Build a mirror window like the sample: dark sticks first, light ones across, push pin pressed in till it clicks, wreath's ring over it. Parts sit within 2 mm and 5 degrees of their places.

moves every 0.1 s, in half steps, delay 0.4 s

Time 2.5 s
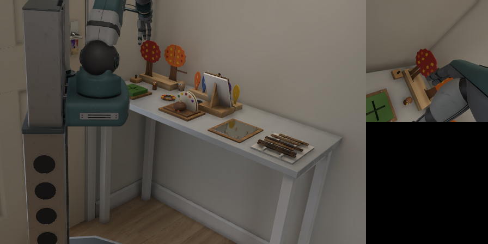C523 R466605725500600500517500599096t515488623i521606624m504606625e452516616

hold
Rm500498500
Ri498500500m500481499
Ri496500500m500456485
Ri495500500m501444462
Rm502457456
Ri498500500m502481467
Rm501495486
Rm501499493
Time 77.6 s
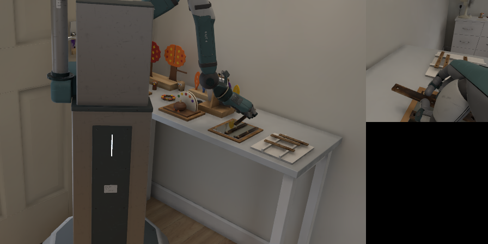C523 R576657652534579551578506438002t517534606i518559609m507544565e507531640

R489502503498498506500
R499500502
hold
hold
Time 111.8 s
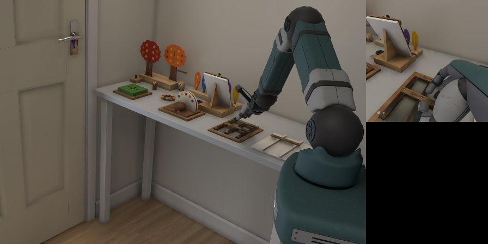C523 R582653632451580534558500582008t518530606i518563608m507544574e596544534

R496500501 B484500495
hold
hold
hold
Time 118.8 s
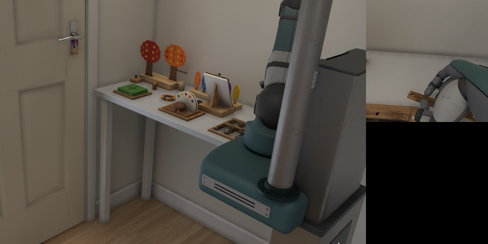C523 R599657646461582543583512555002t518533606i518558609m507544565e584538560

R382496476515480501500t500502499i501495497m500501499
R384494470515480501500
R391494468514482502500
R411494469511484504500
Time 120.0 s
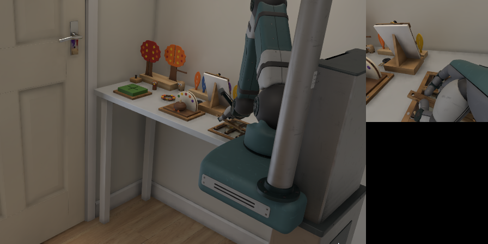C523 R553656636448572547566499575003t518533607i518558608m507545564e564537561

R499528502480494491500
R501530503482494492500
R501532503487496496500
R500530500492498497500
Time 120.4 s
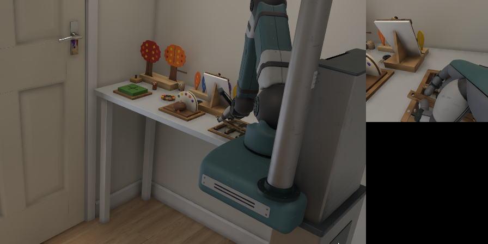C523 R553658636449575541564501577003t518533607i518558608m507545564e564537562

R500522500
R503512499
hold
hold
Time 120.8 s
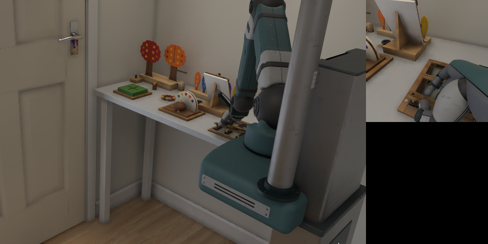C523 R553665636451582530562508578003t518533607i518558608m507545564e564540564

R500500500
Ri501497498
Rt500501500i500499500
Rt500499500i500501500
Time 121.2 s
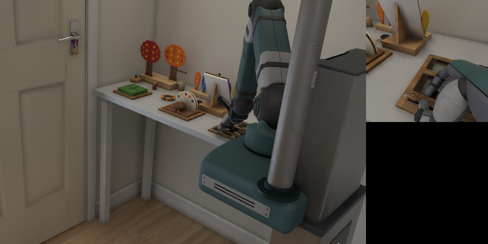C523 R553667636451582530561508579003t518533607i518558608m507545564e564541565

Rt500496501i499503500
Rt500495500i499505500
Rt500497500i499506500m500499504
Rt500500499m500500506
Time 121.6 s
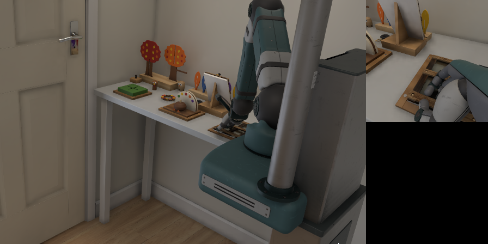C523 R553667636451582530561508579003t518533607i518558608m507545564e564541565

Rm500500506
Rm499500506
hold
Rm500499503
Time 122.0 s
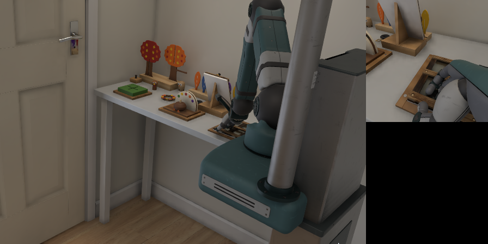C523 R553667636451582530561508579010t518529607i518564608m507544569e564541565

hold
R500496500t499499500i500501500m500500501
R497476501501498498500
R491456508499494496500
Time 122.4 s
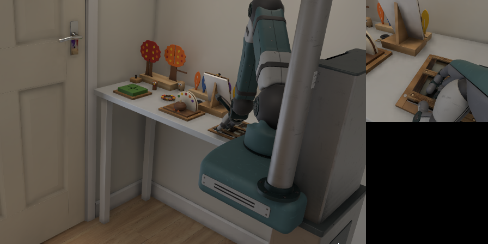C523 R553667636451582530561508579009t518530606i517565608m506543574e564541565

R470448528497478484500t500499500
R447452552494462473500
R432454566495452465500
R425456568495448463500
R425454568495448463500
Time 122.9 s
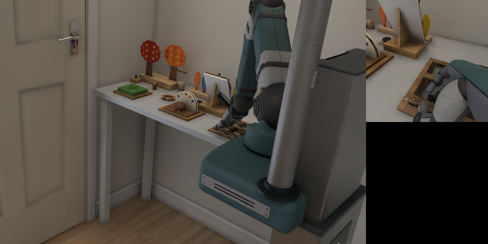C523 R550660638453585526557506582010t517529606i517566608m506543574e563536561

R425456568495448465500
R426458566497448465500
R429460561498450468500
R441466550500460475500
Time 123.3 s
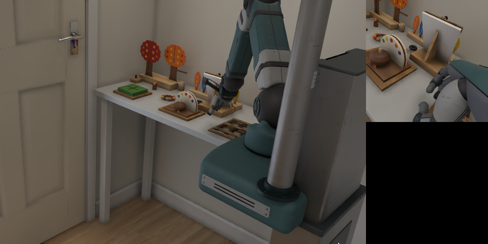C523 R537651651471595509524499597011t517528606i517566608m506543574e557536561

R458476537500470481500
R475486519501484490500
hold
hold
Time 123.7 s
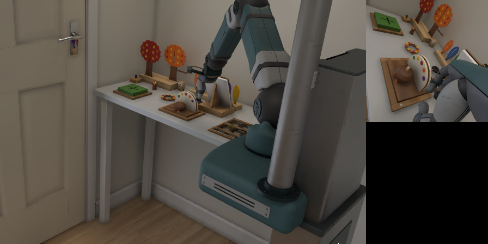C523 R525644662490599500493499600011t517528606i517566608m506543574e551542564

R500500500500500500500
hold
hold
hold
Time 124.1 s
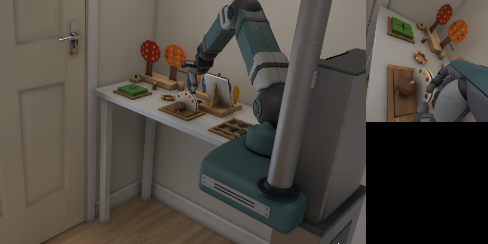C523 R521642666496600499482500598011t517528606i517566608m506543574e549544565

B504500500
B512500498
B522500498
B531500500
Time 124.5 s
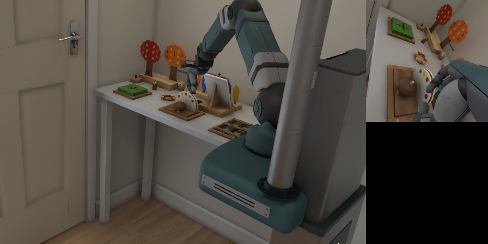C523 R521642666496600499482500598011t517528606i517566608m506543574e549544565

B539501503
B547501501
B554501498
B559501494
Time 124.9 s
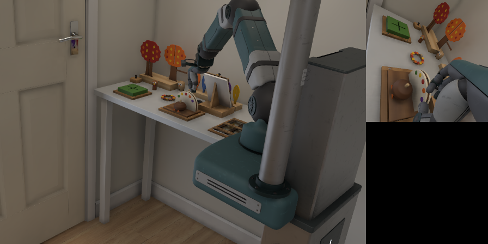C523 R520642673496600500485500599011t517528606i517566608m506543574e545544571

B564501493
B568501491
B572501489
B574500487
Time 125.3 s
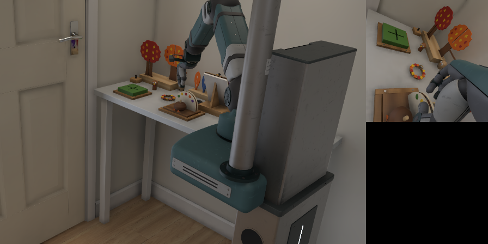C523 R505642691496600500487500599011t517528606i517566608m506543574e531544586

B575500486
B573500486
B571500487
B568500486
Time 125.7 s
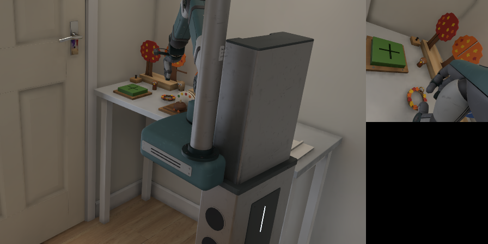C523 R490642713496600500490500599011t517528606i517566608m506543574e513544607

B565500488
B559500488
B553500489
B546500490
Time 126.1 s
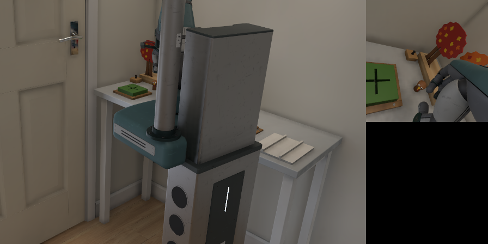C523 R477642736496600500493500600011t517528606i517566608m506543574e496544629

B539500492
B530500494
B521500496
B512500498
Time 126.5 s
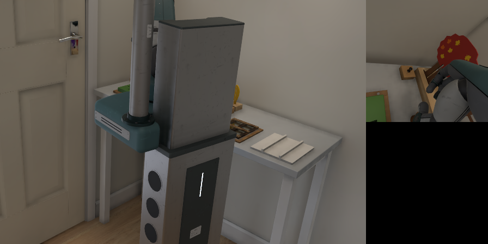C523 R469642751496600500496500600011t517528606i517566608m506543574e483544647

hold
hold
hold
hold
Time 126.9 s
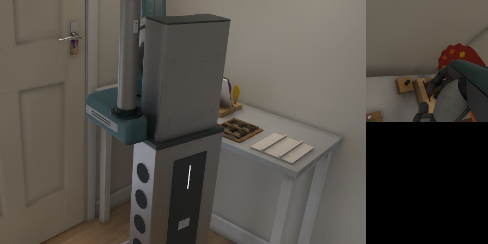C523 R465642759496600500497500600011t517528606i517566608m506543574e478544654

hold
R497512516
R491528533
R486548550500498500500
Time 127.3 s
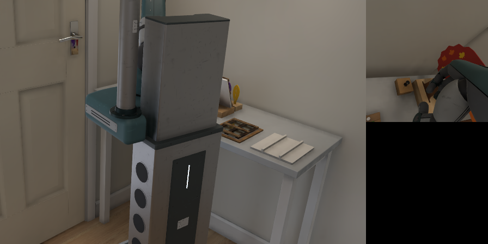C523 R465642759496600500497500600011t517528606i517566608m506543574e478544654

R483554558
R486552550
R488544536
R494524519
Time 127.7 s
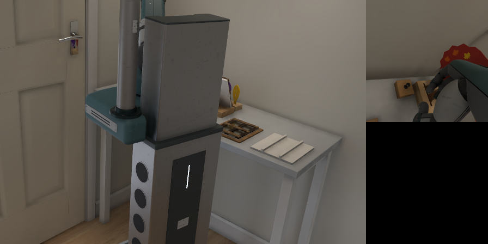C523 R463648766496600499496500600011t517528606i517566608m506543574e477552659

hold
R500500500
hold
R497502501
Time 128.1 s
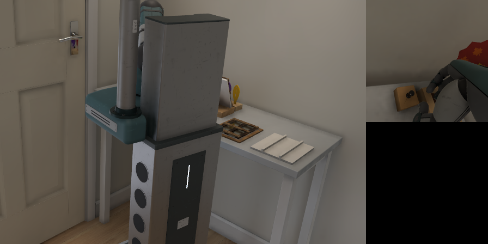C523 R461656773496600500496500600011t517528606i517566608m506543574e476567664

R489510507500498500500
R479522512500496500500
R479534512
R484538510500498500500
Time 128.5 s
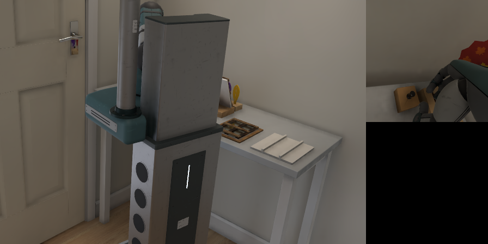C523 R461656773496600500496500600011t517528606i517566608m506543574e476567664

R492536506
R497532503
R500520500
hold
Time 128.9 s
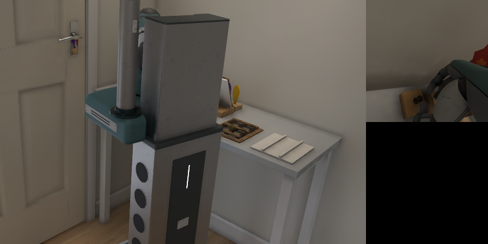C523 R457663775496600500494500600011t517528606i517566608m506543574e474575665

hold
Rt500505500i500495500
hold
Ri501495500
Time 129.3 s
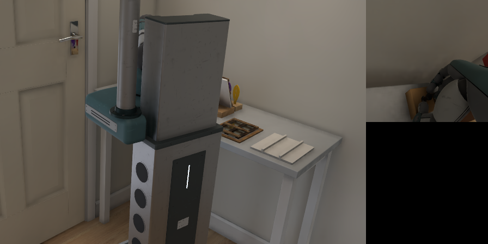C523 R457666775496600500494500600011t517528606i518566608m506543574e474579666

Ri501494500
Ri501494500
Rt500501500i500494500
Rt500503500i500494500
Ri500497500
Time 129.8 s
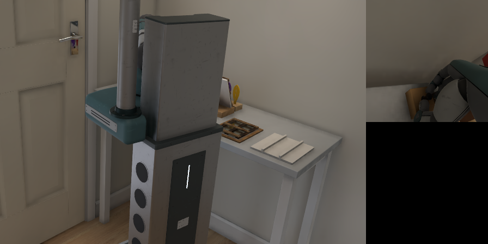C523 R457666775496600500494500600004t517533606i518561608m506543574e474579666

Rt501501499i501498498
Rt501503497i501496496m500500497
Rt501504497i501495496
Rm500500497
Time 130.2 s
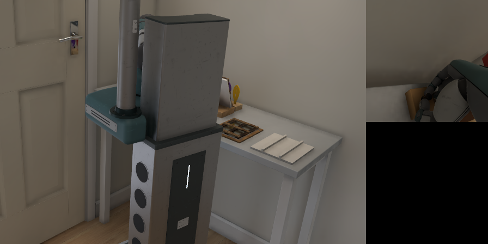C523 R457666775496600500494500600001t517534607i518555609m506543574e474579666

Rm500500497
Rm500500497
Rm500500497
R500496500
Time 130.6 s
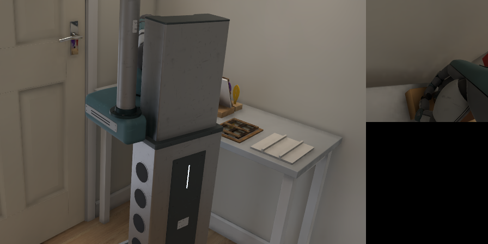C523 R457666775496600500494500600001t518534607i519556608m506544571e474579666

R500476500m500500497
R501454496
R505434472
R511432442m500500497
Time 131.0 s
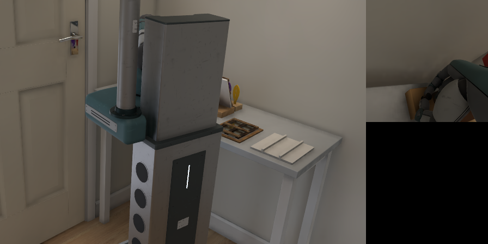C523 R457666775496600500494500600001t518534607i519556608m506544568e474579666

R520436414500502500500
R528450396
R535458387498504499500m500501499
R542464385498506499500
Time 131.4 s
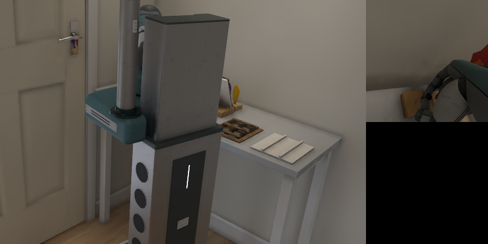C523 R458655770496600500494499600001t518534607i519556608m506544565e475563662

R550468388498506499500
R556472388498508499500
R563476392498510499500
R569478394498512499500
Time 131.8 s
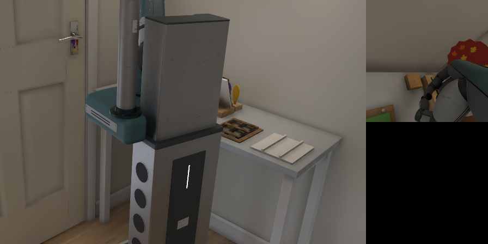C523 R466645745496600501497499600001t518534607i519556608m506544563e478538650

R576484399496514501500
R579488402496516501500
R584492406498518499500
R586494406498520499500
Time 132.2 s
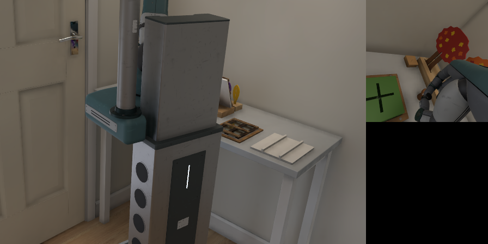C523 R478640722496600502504499600001t518534607i519556608m506545563e483523636

R590496407498524499500
R593498409498526499500
R597500412498526499500
R598502412498528499500
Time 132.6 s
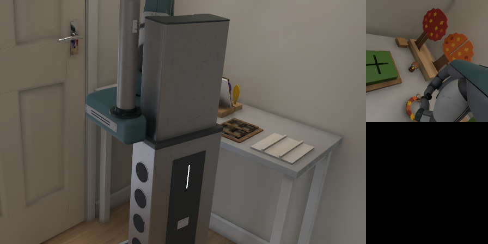C523 R492638705496600501516499599001t518534607i519556608m506545563e488514624

R600504413498530499500
R602506416500532500500
R605508417500534500500
R607510419498536499500
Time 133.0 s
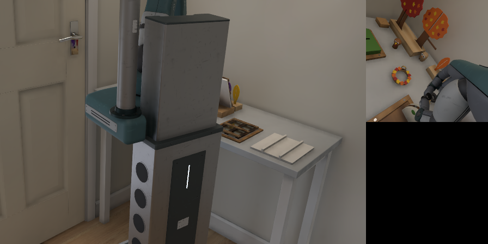C523 R513638685496600502536500593001t518534607i519556608m506545563e493510614

R609514420498536499500
R612516423499536497500
R614522428501536498500
R617528438501536498500
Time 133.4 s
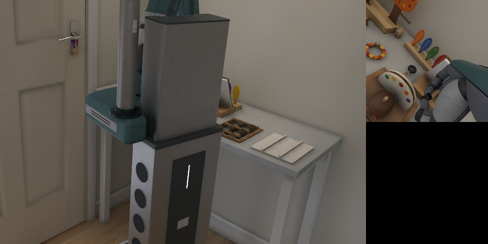C523 R529639670496600503555500583001t518534607i519556608m506545563e499508608

R621536452501532498500
R623544467501528498500
R616552488501522498500
R608556506503516499500
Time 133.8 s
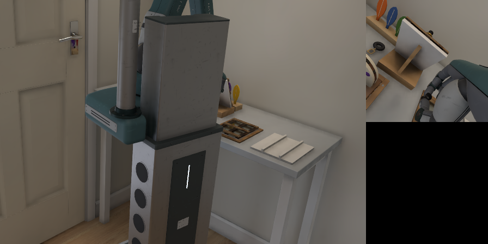C523 R554644655497600504576500565001t518534607i519556608m506545563e509511607

R585550517503510497500
R559540519
R532522513
hold
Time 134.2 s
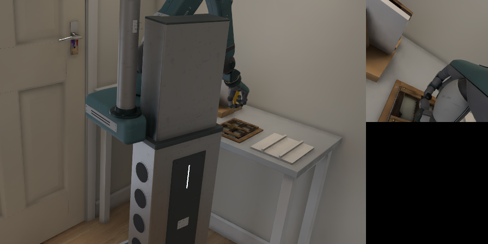C523 R573653654498600505584499554001t518534606i519556608m506545563e525520612

hold
hold
R503516499501500498500t499504497
R501528496
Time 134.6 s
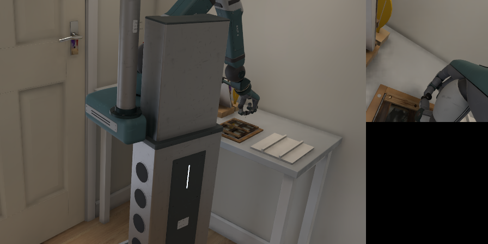C523 R581658657499600506585498553001t518534606i519556608m506545563e531526615

R501532498501498498500
R500524500
R500514500
R500504500500500500500
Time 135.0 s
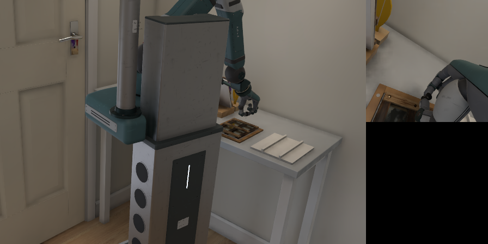C523 R581661657500600506585497553001t517534606i519556608m506545563e533528616

hold
hold
R500506500
R502510501
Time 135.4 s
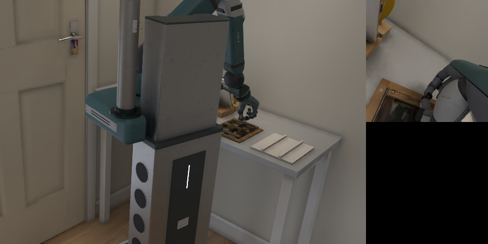C523 R581664657501600506585496553001t517534606i518556608m506545563e534530618

R502510501
R499508502
R498506499
hold
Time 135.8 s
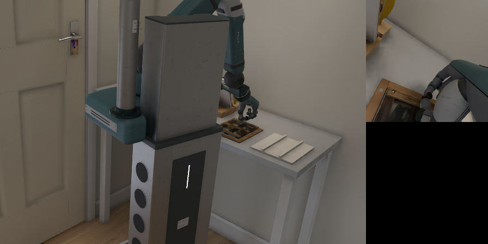C523 R581665657501600506585496553001t517535605i518557609m506545563e535530618

R499504497
R501504498
hold
R500506500
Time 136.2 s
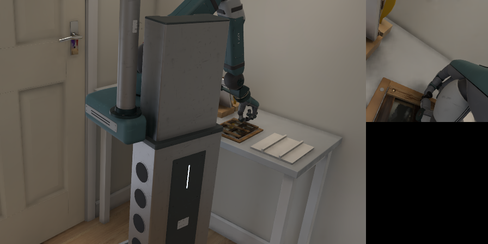C523 R581665657501600506585496553001t517535605i518557608m506545563e535531618

R500510500
R500514500
R500512500t501502500
R498514499i500498500
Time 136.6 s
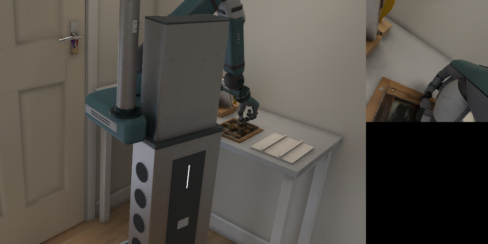C523 R581666657501600506585496553000t517536605i519554607m506545563e535531618

R498516499
R498518499
hold
Rt501502501i500497500
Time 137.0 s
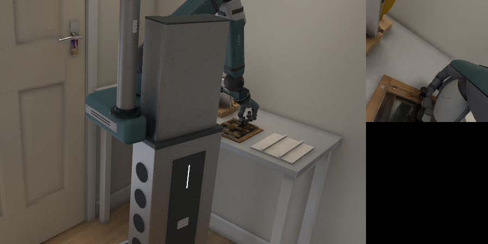C523 R581668657501600506585496553000t517538604i519552605m506545563e537533619

hold
hold
Rt502500502i500499501m500500501
Rt501496503i499505502m500499505
Rt501492505i498512503m500499510
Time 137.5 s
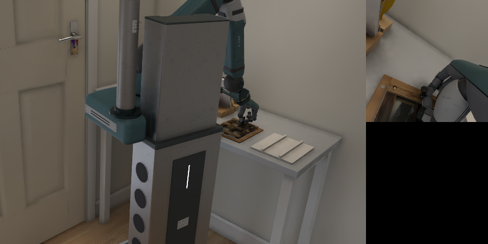C523 R582668657501600507585495553000t517538603i520551605m506545563e537533619

Rt501490504i498514503m500500507
Rt502489505i498514503m500500503
Rt502488506i499508502m500500502
Rt503488506i500502500m500500503
Rt503488507i500499500
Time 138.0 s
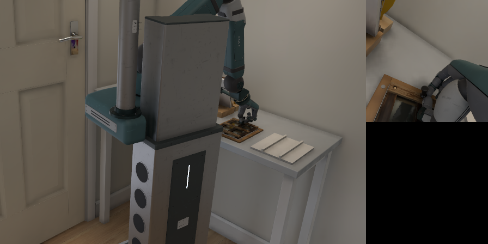C523 R581668657501600507585496553000t516536602i518560606m506543571e537533620

R498510499t503490506
R496500499t503490507
R496498499
Rt500498502
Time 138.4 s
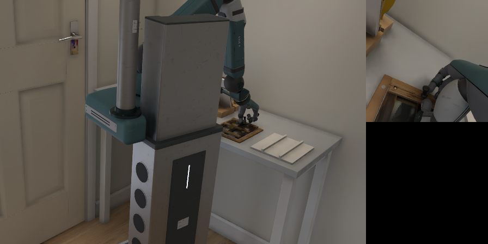C523 R581668657501600506585496553009t517531602i518567608m506543573e537533620

Rt499501501
Rt498503500
R501490496t499503500
R508470490497502501500t499503500
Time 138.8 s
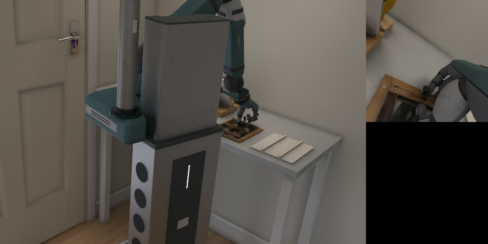C523 R581668657501600506585496553017t519522608i517566608m506544574e536533619

R511452487497504503500t499503499
R509446484496504505500
R506460487t500502499
R504480493t500501499
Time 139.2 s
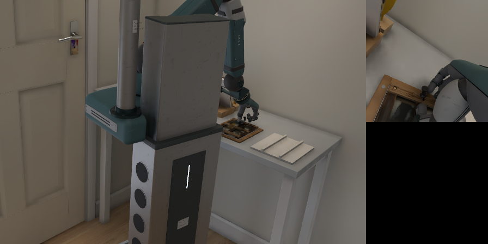C523 R582664655500600505585497553014t518526608i517566608m506544574e535531618

hold
hold
hold
R494508513500496500500
